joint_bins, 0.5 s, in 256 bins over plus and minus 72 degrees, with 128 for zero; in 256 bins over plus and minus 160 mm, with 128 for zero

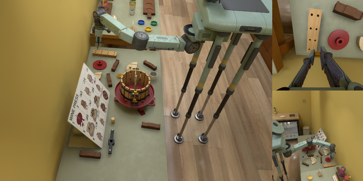R joints -21 99 90 65 85 91 133, 873 -127 123, 9 1 -100, -6 100 0, 17. Torso joints 618. Base. Camera 623 1274 1180, -3 -67 -74, -100 -2 6

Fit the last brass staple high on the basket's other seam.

94 137 120 169 119 133 78 0 128 128 128 128
